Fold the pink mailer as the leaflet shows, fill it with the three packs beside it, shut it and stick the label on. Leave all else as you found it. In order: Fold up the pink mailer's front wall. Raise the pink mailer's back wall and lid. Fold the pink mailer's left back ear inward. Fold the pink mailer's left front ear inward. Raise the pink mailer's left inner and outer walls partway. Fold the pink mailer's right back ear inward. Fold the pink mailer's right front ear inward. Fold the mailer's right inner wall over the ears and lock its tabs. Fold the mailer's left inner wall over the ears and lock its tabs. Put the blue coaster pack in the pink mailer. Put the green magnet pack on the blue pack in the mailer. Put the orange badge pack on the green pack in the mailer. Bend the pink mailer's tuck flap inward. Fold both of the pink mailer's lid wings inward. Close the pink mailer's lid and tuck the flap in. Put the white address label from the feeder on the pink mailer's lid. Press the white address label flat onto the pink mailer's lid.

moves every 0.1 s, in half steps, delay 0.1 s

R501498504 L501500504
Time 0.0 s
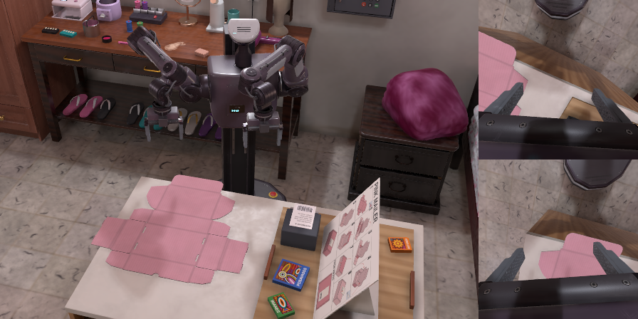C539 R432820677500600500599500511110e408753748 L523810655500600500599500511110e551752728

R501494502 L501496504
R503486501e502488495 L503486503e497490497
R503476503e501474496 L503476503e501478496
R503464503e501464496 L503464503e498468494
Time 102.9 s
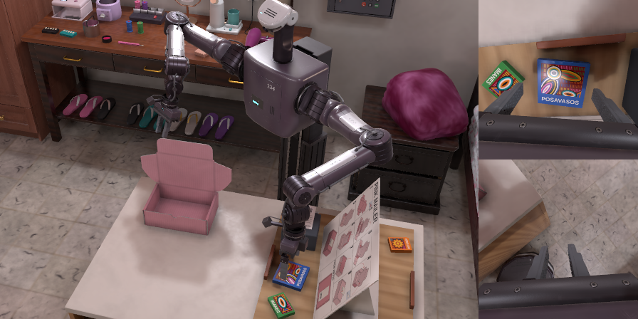C539 R426829696472595484434493575030e439752779 L542846544497599490541511591110e606758587

hold
L500500500
L497500499
L496500499
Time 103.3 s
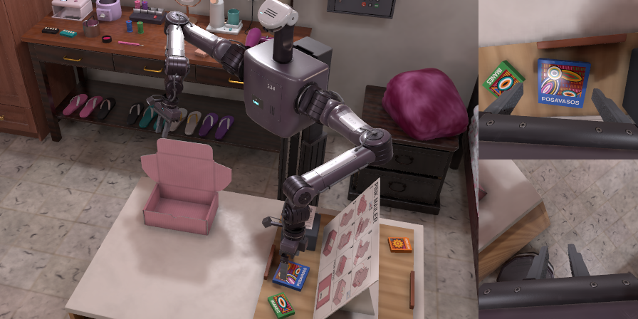C539 R425829696473595484434493575030e439752779 L542846543497599490541511591110e606758587

hold
hold
L513526506511498496500
L522550509521496494497
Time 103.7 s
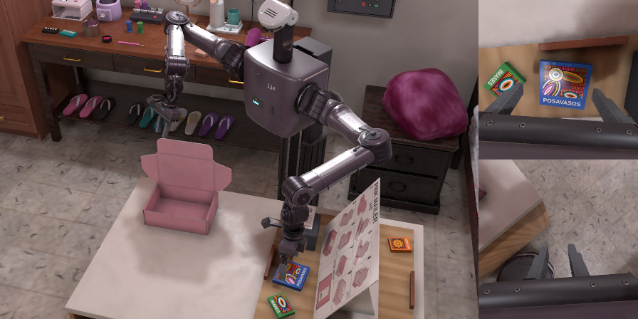C539 R425829696473595484434493575030e439752779 L541846543497599489541511591110e605758586

L515548505516496497500
L505534502e482518492
L503518503e497516497
Le497504499
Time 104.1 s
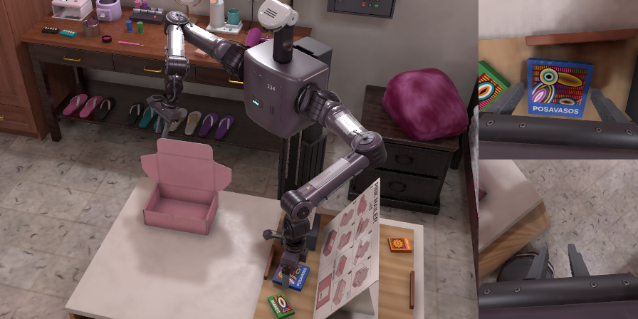C539 R425830696473595484434493575030e439752779 L544856544500600500539500592107e600760584

hold
L501498502500500500497
hold
L501498502499500498497
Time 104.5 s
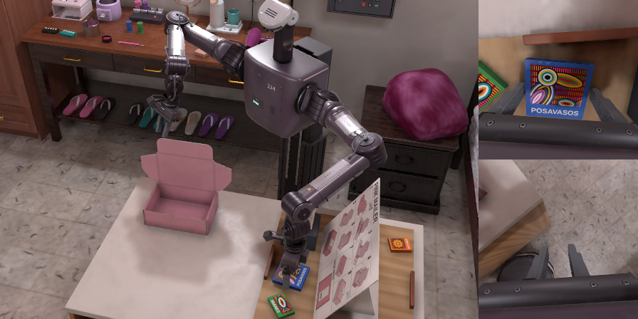C539 R426829696472595484434493575030e439752779 L544857544500600500539500592104e600760584

hold
L501498502500500500497
hold
L501498502500500500497
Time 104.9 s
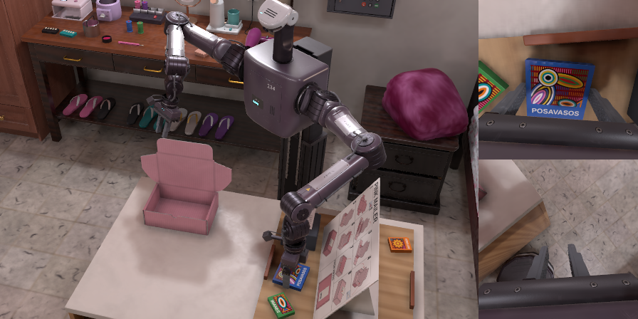C539 R425829696473595484434493575030e439752779 L544857544501600500539500592098e600760584

hold
L501498502498500501497
hold
hold
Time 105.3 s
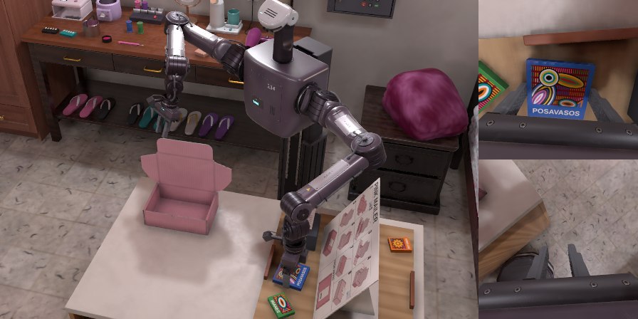C539 R425829696473595484434493575030e439752779 L544857544500600500539500592095e600760584

hold
L501482502498500501500
L501460502494500502500
L499432504480500505500
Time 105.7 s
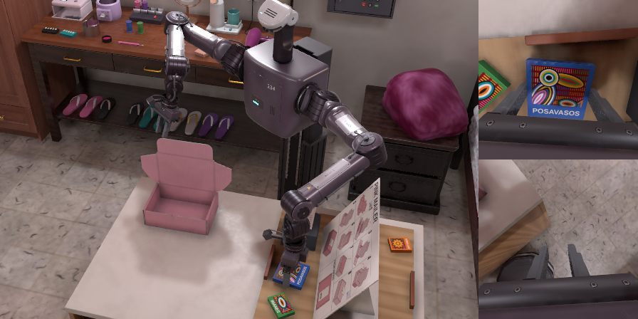C539 R425830696473595484434493575030e439752779 L544854544500600499539501592095e601760584

L494412508471496508500
L475422524476484509500
L449446542485470505500
L424472555497460503500
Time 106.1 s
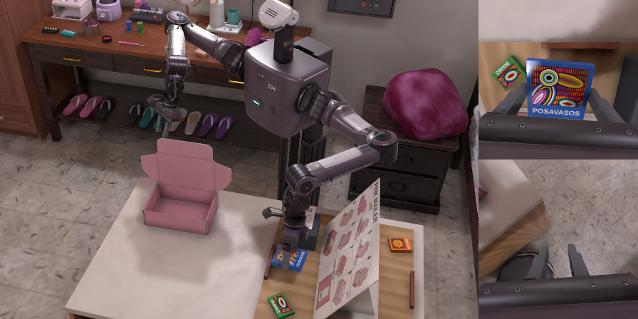C539 R426829697472595484434493575030e439752779 L540838547495598481530520593095e611760589

L411492566503452503500
L409498571506448504500e404462475
L409496573506448506500e398456483
L410494575506448506500e391454492
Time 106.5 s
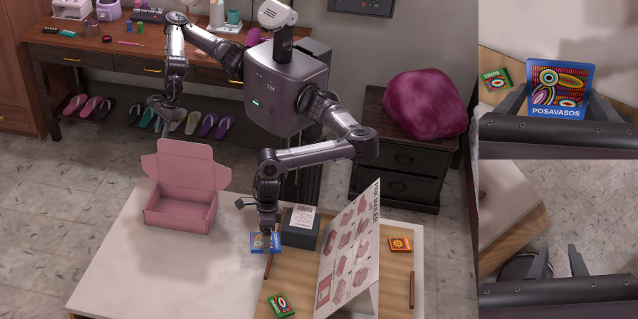C539 R425830696473595484434493575030e439752779 L520836561500598482494518598095e594753584

L409494573506448506500e390458501
L409496571506448506500e389464510
L409496571506448506500e393476515
L410496570506448504500e398492517
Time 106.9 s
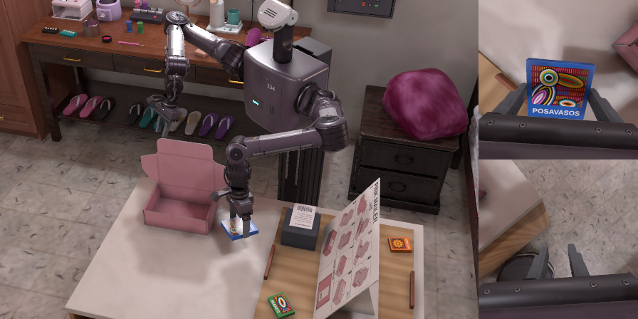C539 R425829696472595484434493575030e439752779 L500836578502599487455513589095e571744584

L409496573508448506500e399490527
L409498571506448506500e406494534
L410496570506448504500e408506535
L410496570506448504500e411504542
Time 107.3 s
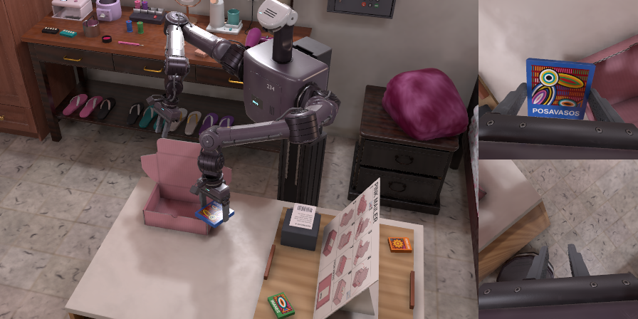C539 R425830697473595484434493575030e439752779 L479836594503600493424507564095e549741590

L410498568506448506500e417508547
L420506562506454506500
L432518552504462505500
L455542535503472503500
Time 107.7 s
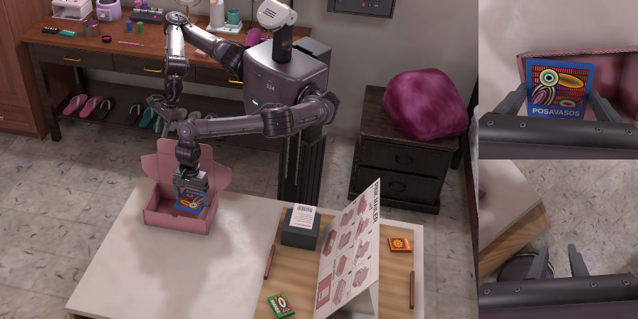C539 R425830697473595484434493575030e439753779 L459837609501600499405502532095e531744599

L477564519501484502500
L493580505501494502500
L503582501
L504558501
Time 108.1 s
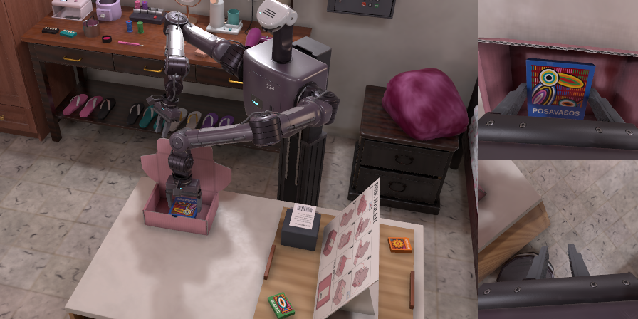C539 R425830697473595484434493575030e439752779 L454852612501600500402501522095e523754603

L503528501
L503512501
L504506501
hold
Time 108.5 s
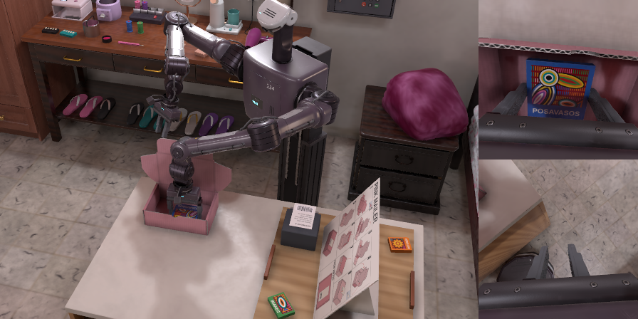C539 R425830697473595484434493575030e439752779 L454859613500600500402500522095e522759603

hold
L504504499500500500515
L504502499
hold
hold
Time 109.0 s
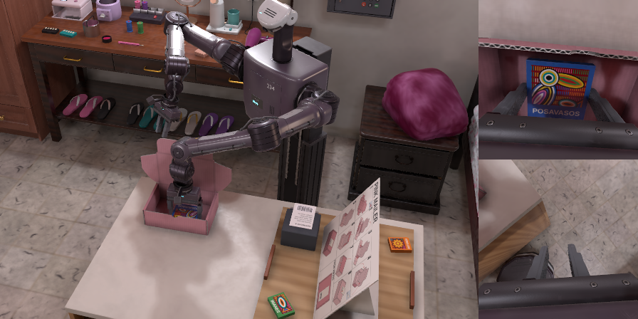C539 R425830697473595484434493575030e439752779 L454859613500600500402500522101e522760603

hold
hold
L504488501
L503472501
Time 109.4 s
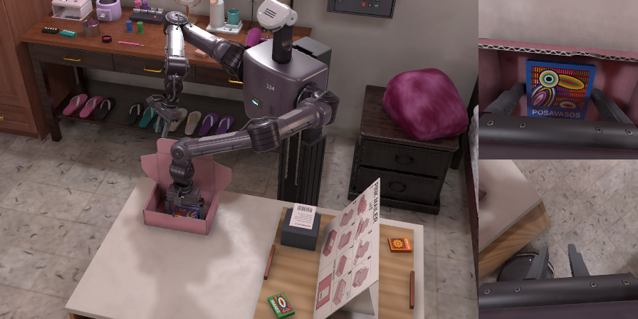C539 R425830697473595484434493575030e439752779 L454859612500600500402500522110e522760603

L503448501
L504420499
L513412489498504501500
L528424471498508501500e527446492
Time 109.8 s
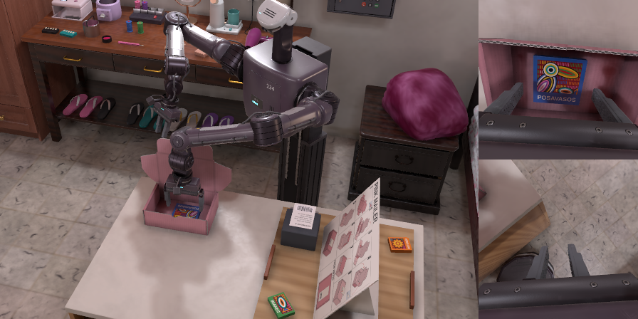C539 R425830697473595484434493575030e439752779 L454845612500600500403500522110e524754602

L548450449496514499500e540446486
L565478426494520500500
L575496414494524500497
L576502409494526500500
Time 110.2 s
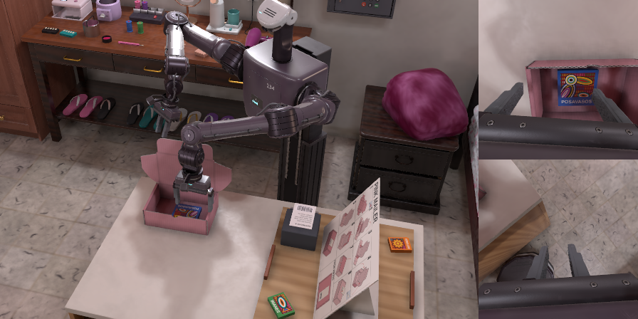C539 R425830697473595484434493575030e439752779 L465836599499600496406501534110e534743597

L576500409491526499500
L577500411491524499500e564486477
L577500413492524501500e570500475
L577500413492526501500e573512474
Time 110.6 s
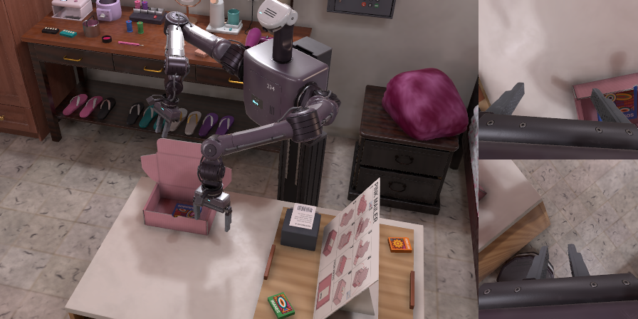C539 R425830697473595484434493575030e439752779 L482837578498599490415504552107e551740590

L576500409491526499497e570518477
L576500409491524499500e570520481
L577500411492524501500e571524485
L575498412492526501500e570530488
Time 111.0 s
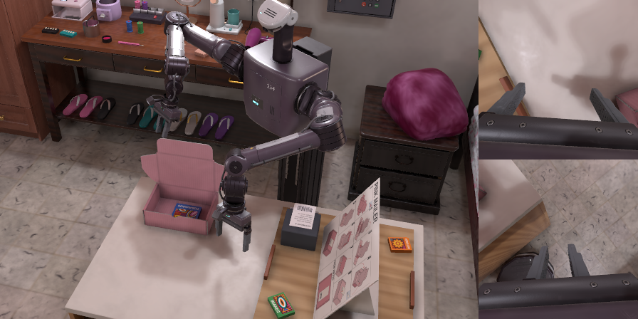C539 R425830696473595484434493575030e439752779 L498837558496599485427507568104e568743584

L577498411492526501497e563528492
L575500412492524501500e558528496
L575500412491524499500e551528499
L575500412491526499500e545530501
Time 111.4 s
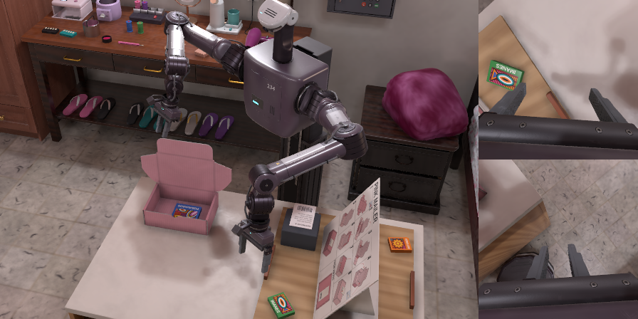C539 R426829696473595484434493575030e439752779 L515837538491598480441511580101e584750582

L573500412492526501500e539526503
L573500414492526501500e531522504
L561516432497520499497e503522497
L536542459511512496500
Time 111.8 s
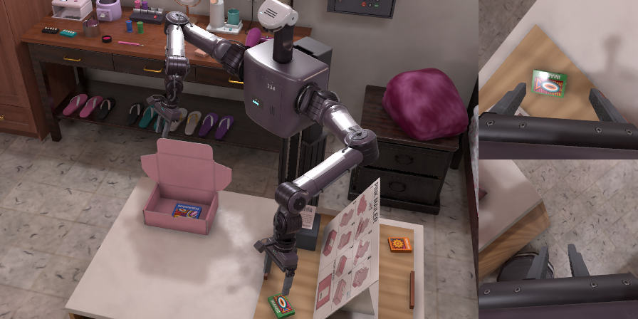C539 R426829696472595484434493575030e439752779 L531838518487597477457515589101e594755583

L515546482513508495500
L502522495
L501502502502500499500
hold
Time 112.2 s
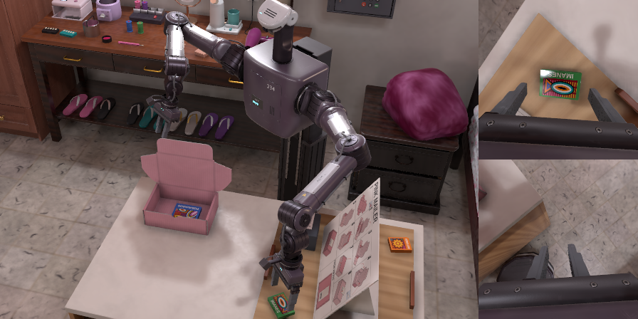C539 R425830696473595484434493575030e439752779 L534846514488598485462510592098e588759581

hold
hold
hold
L501530502511498496500
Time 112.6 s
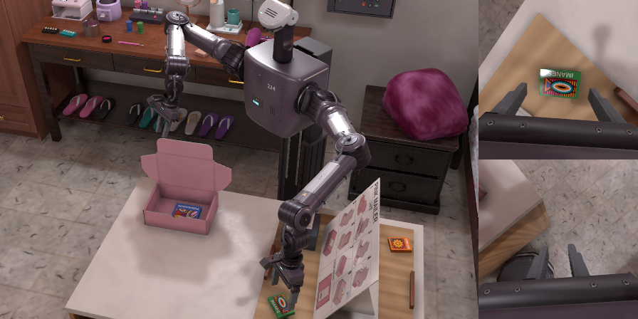C539 R426829696472595484434493575030e439752779 L534845514488598485462509592098e587759581

L501556502521498493497
L499552503517500494500
L499534503
L501516504
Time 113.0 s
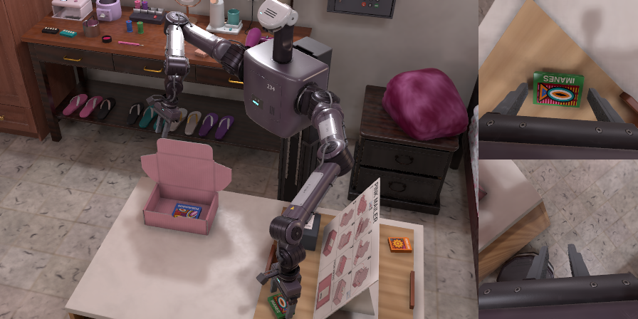C539 R425830696473595484434493575030e439752779 L534856514493600496461500592095e575763580

L504502505
hold
L501498502500500500497
hold
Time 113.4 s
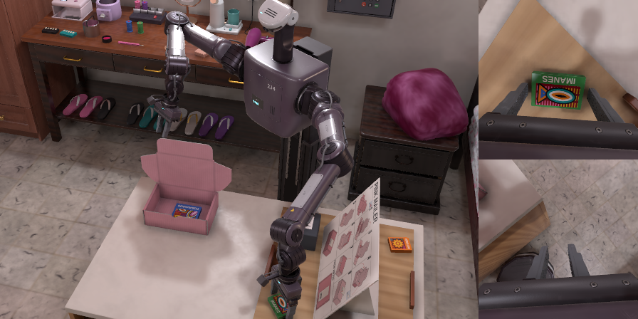C539 R426829696472595484434493575030e439752780 L534857514492600496461501592092e574764580

L501498502500500500497
hold
L503496503500500500497
hold
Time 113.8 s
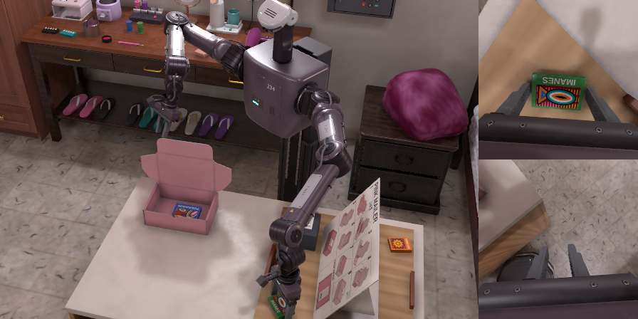C539 R425829696473595484434493575030e439752779 L534857514492600496461500592086e574764580

L501498504500500500497
hold
L501498504500500500497
hold
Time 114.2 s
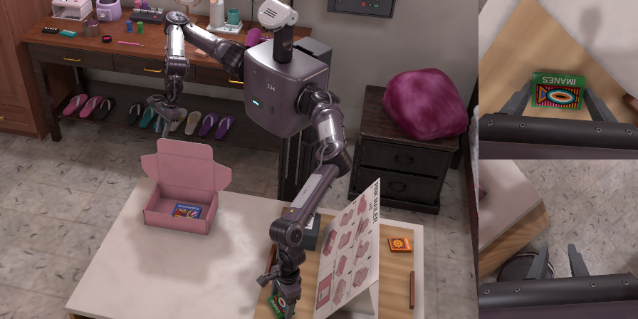C539 R425829696473595484434493575030e439752779 L534857514492600497461500592080e574765580

L501498504500500500497
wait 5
L502498506
hold
hold
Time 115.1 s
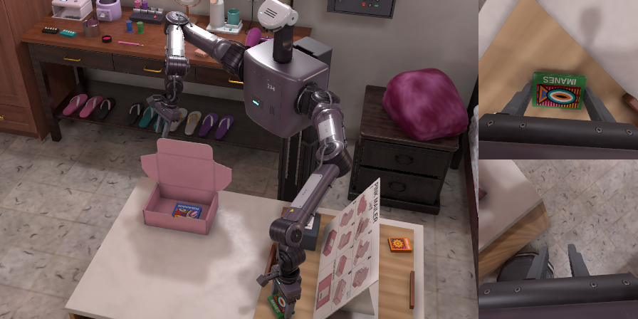C539 R425829696473595484434493575030e439752779 L534857514493600497461500592079e574764580

hold
L501482504496500501500
L501462504492500503500
L501432504483500506500
L497412510473498508500
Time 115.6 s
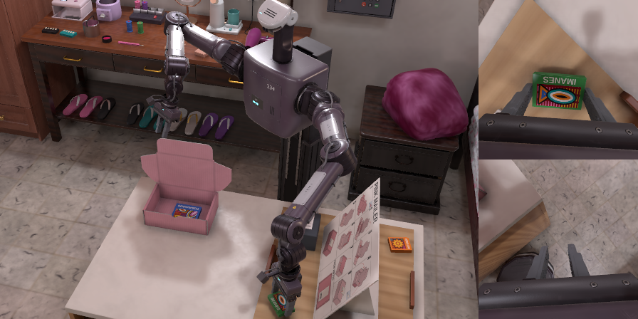C539 R425830696473595484434493575030e439752779 L534853514492599494461502592079e578762580

L482420528475492507500
L462442548485488505500
L441470566495482504500
L429490581503478501500
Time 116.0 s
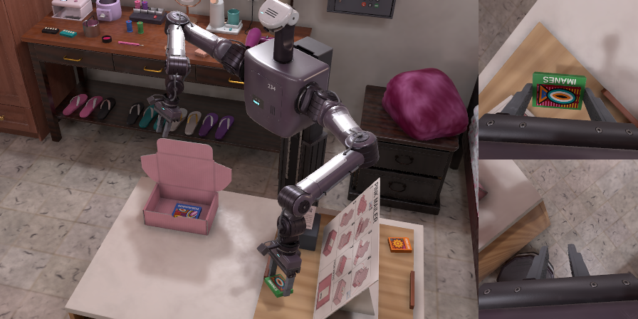C539 R426829696472595484434493575030e439752779 L530837520487596477456515588079e594757583

L427498588506476500500
L428498589507474502500e450488492
L430496589507474502500e442486493
L430496589507476502500e437488495
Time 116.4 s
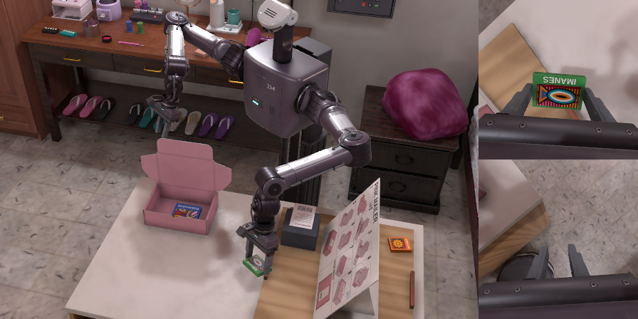C539 R425830696473595484434493575030e439752779 L514836538491597478440512579079e588755582

L428498589507476502500e428476500
L427498588507474502500e419468506
L427496588507474502500e419472510
L430496589507476502500e416476515
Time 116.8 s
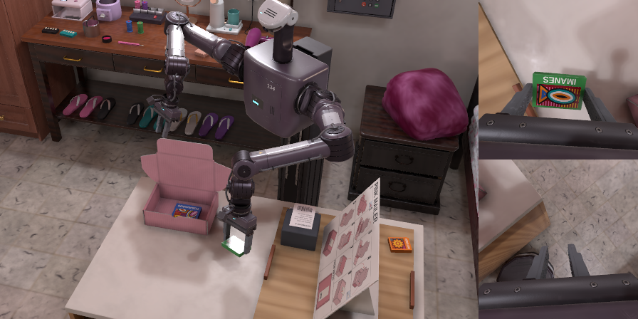C539 R425829696472595484434493575030e439752779 L498836558494598481426508567079e573750582

L429496587505476502500e414480520
L429496587505476502500e412478527
L429498587507476502500e412480534
L428496585507474502500e415494535
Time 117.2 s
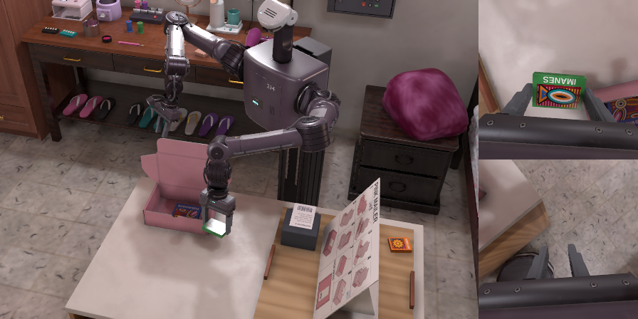C539 R425829696472595484434493575030e439752779 L481835577496599484415505552079e555745586

L429496587507474502500e417500540
L431498586507476502500e418496549
L433502581505478502500e422504549
L440508575505480502500
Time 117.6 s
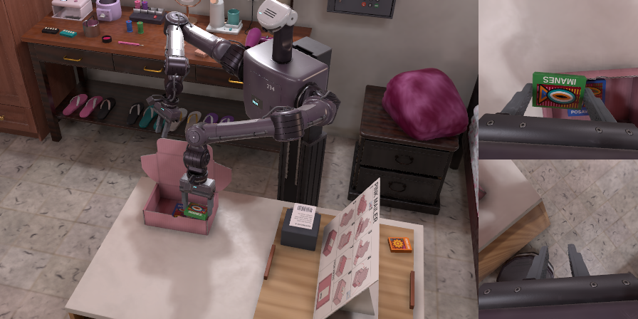C539 R425830697473595484434493575030e439753779 L465835597498599489406502535079e537743596

L458530555504484501500
L475552532503490501500
L490570514
L499576503501498502500
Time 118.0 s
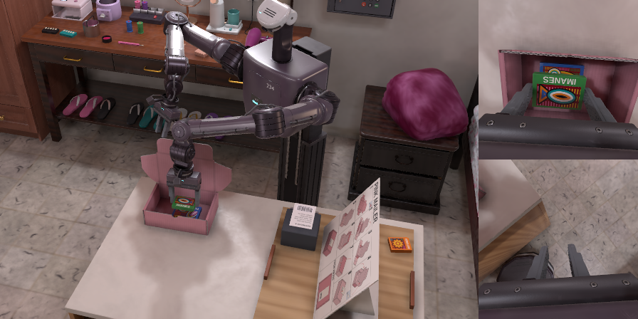C539 R425830697473595484434493575030e439752779 L454842610499600491403501523079e525749603

L504554499
L504528501
L503510501
L503506501
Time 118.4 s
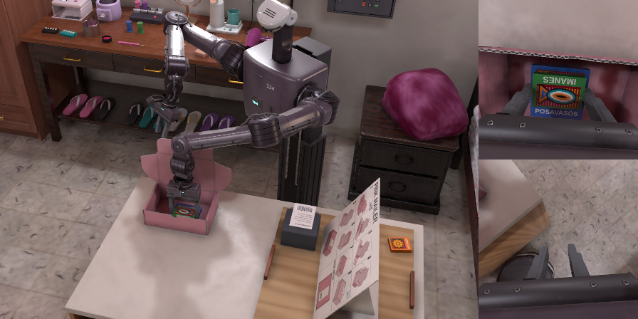C539 R425830696473595484434493575030e439752779 L454854610499600492402500522079e522756603

hold
hold
L503504501500500500519
L503502501
hold
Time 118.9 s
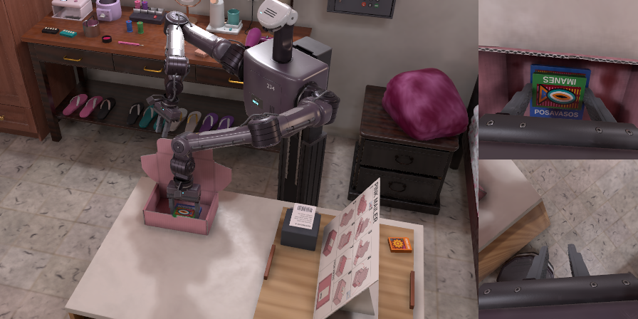C539 R425830697473595484434493575030e439752779 L454855610498600491402500522079e522756603

hold
hold
hold
L504494499
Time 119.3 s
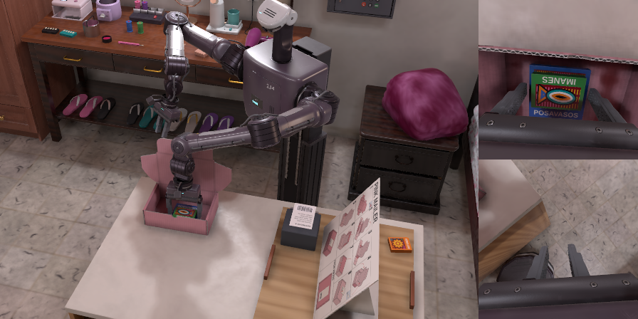C539 R425830697473595484434493575030e439752779 L453855610499600491402501522098e522757603

L504482499
L504468501
L504442501
L506418498500502500500e512452504
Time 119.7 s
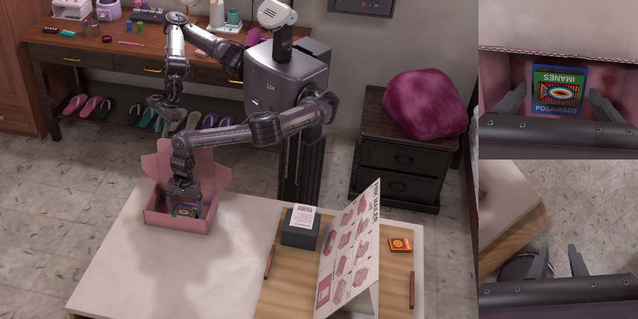C539 R425830697473595484434493575030e439752779 L454850610499600491402500522098e523755603

L518410491497508503500
L536410481494514506497e549438483
L551416471493520509500e571438473
L564422464491524510500e587446469
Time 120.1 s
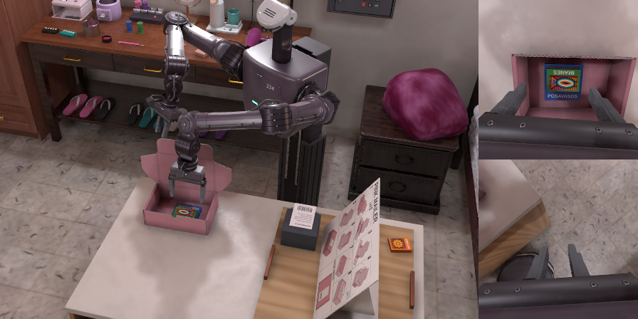C539 R425830697473595484434493575030e439752779 L458831607494599488404498530098e531742600

L569424462489526510500e594454471
L568424463487528511500
L565424462486528509500
L567424461486526509497
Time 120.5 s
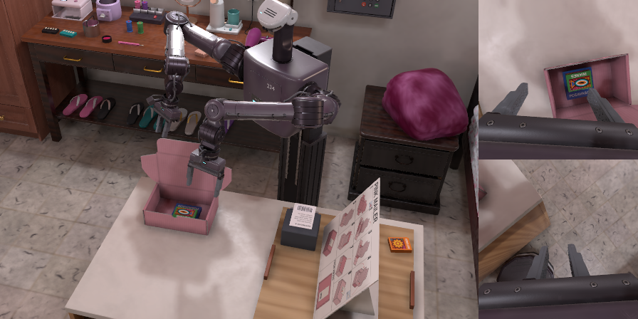C539 R425829696473595484434493575030e439752779 L473813598482597482413493549095e553731593

L567424461486526509500e604474501
L568424463484526508500e605472514
L568422463484524508500e602490512
L568422463484524508500e598510507
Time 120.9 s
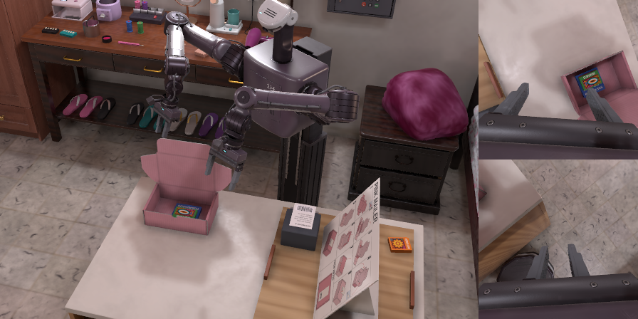C539 R425830697473595484434493575030e439753779 L487796590471592475426494567092e577725593

L567424461481524507500e594520507
L562430465483522506497
L538458480489514504500
L511486494
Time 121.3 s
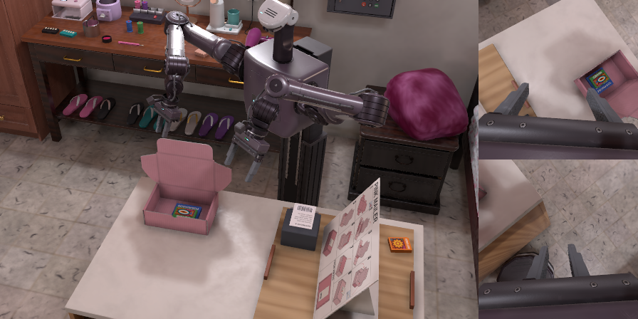C539 R426829696473595484434493575030e439752779 L501781582460587470438499579092e599730595

L500498500
hold
hold
hold
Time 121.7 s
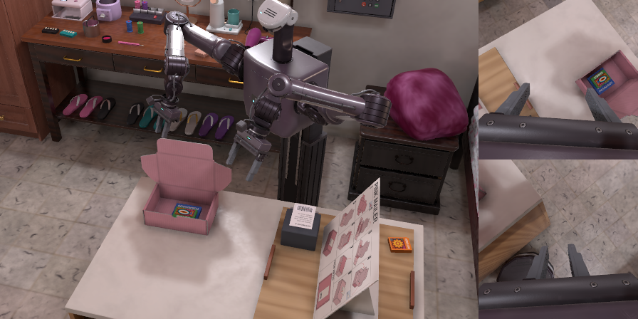C539 R425830696473595484434493575030e439752779 L501780582460587469439500579089e601731595

hold
hold
L502500499
L501500497
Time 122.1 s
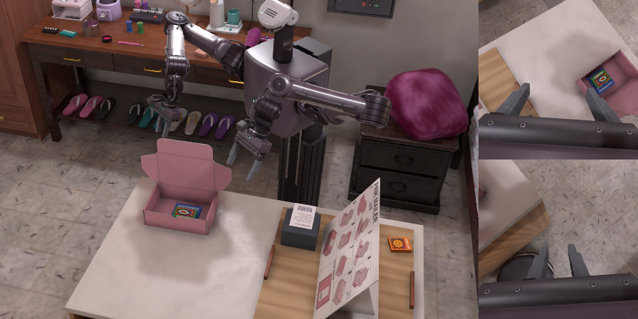C539 R425829696472595484434493575030e439752779 L501780582460587469439500579089e601731595

hold
hold
hold
B497502501
B490508505
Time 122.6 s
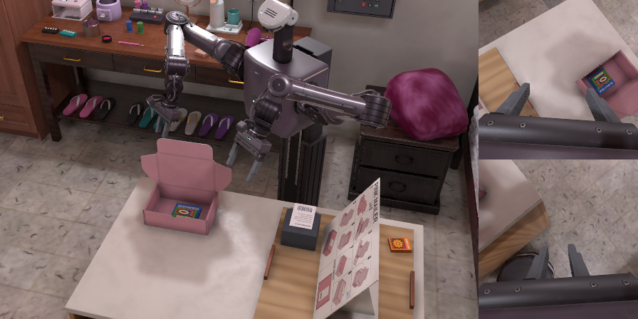C539 R425829696473595484434493575030e439752779 L501780581460587469439500579089e601731595

B479517509
B468526514
B460532517
B456535519
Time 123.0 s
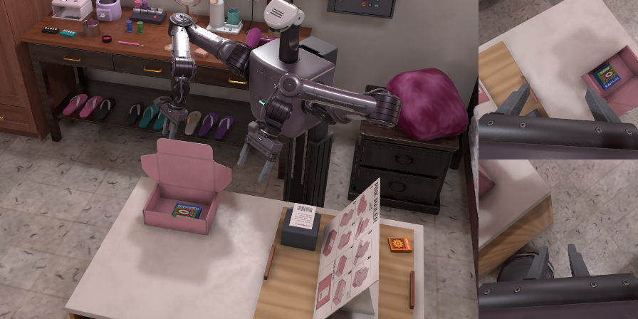C539 R435830694474595483432494573030e448752777 L514781581462587468437501578089e616731597

B454536520
B457535519
B462531516
B470524513
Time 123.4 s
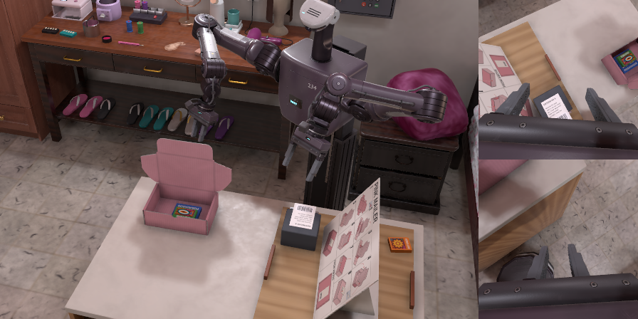C539 R464829689474595482427493569030e470752773 L550780581463586466432500574089e647731603

B479516509
B490508505
B498506503
B501513505
